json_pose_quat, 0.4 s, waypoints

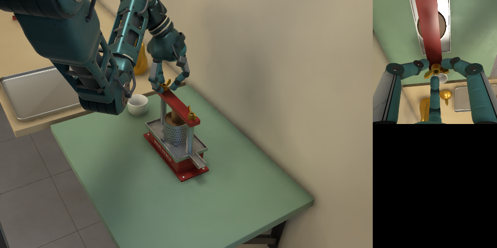R 399 299 195, 0 1 -100, -85 53 0, 31, tips 0 -21 152, 19 11 152, -24 14 152. Base. Camera 6 -535 792, 38 69 -62, 89 -45 5
{"arm": {"position": [0.399, 0.299, 0.195], "rotation": [0.002, -0.486, 0.874, 0.003], "gripper": 0.031, "thumb": [0.000, -0.021, 0.152], "index": [0.019, 0.011, 0.152], "middle": [-0.024, 0.014, 0.152]}, "base": [0.000, 0.000, 0.000]}

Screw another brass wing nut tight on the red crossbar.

{"arm": {"position": [0.405, 0.312, 0.201], "rotation": [-0.003, -0.486, 0.874, 0.003], "gripper": 0.062, "thumb": [0.000, -0.037, 0.153], "index": [0.034, 0.020, 0.152], "middle": [-0.034, 0.019, 0.152]}}
